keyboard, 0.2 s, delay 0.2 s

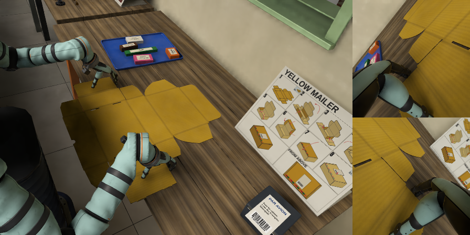R 28 759 505, -8 100 -5, 86 9 51, 81, tips 13 -11 103, 18 89 104, 3 87 105. L -220 759 927, -7 100 -5, -86 -9 -51, 81, tips 13 11 103, 18 -90 104, 4 -89 106. Base. Camera 776, 8 70 71, 99 -12 0

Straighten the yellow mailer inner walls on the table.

R> d2 f1 w1 middle 0 3 0 L> d2 f1 w1 middle 0 -1 -1 B 1 0 0.0
